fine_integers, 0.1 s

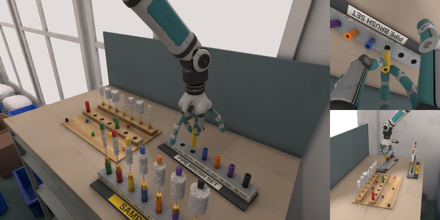R 711 -56 134, 10 -4 -99, 34 94 0, 12, tips 0 -13 146, 90 -29 145, 9 13 146, -8 11 146, -89 -29 145. Base. Camera 288 -454 517, 52 71 -47, 81 -58 2
71146,-5649,13385,5176,29897,-269,1224,0,-1290,14595,8969,-2875,14545,881,1274,14585,-810,1139,14593,-8923,-2923,14512,0,0,0

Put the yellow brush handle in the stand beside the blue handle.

71218,-5583,12898,5197,30026,-265,0,0,-54,13842,9008,-2886,14493,222,321,13991,-146,193,13938,-8890,-2924,14526,3,-2,-1
